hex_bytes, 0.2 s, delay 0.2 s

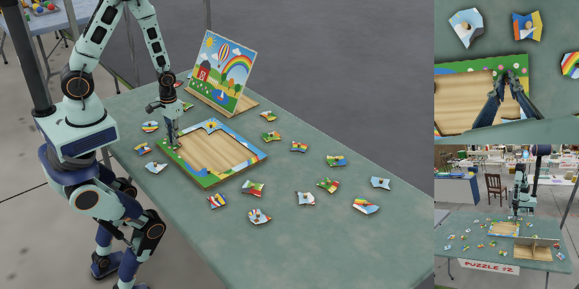R -211 978 1370, 0 100 0, -71 0 71, 12. Base. Camera 1019, -2 59 80, 100 3 0

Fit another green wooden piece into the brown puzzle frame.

800800800800800800C07800800800
